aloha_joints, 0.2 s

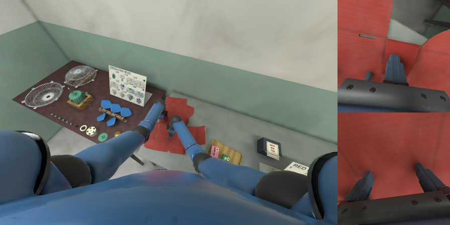R joints -27 15 66 9 -76 -61, 471 18 17, 1 17 -99, -100 7 0, 94. L joints -13 32 43 4 -75 -82, 584 86 35, 0 -6 -100, 100 -7 0, 0. Torso joints 777. Base. Camera 95 4 911, 54 4 -84, 7 -100 0
[-0.225, 0.556, 0.753, 0.063, -1.301, -1.430, 0.00, -0.466, 0.260, 1.153, 0.150, -1.331, -1.062, 1.00, 0.777, 0.000, 0.000, 0.000]

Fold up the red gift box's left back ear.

[-0.254, 0.605, 0.631, 0.015, -1.231, -1.391, 0.00, -0.464, 0.267, 1.107, 0.157, -1.290, -1.075, 1.00, 0.776, 0.000, 0.000, 0.000]
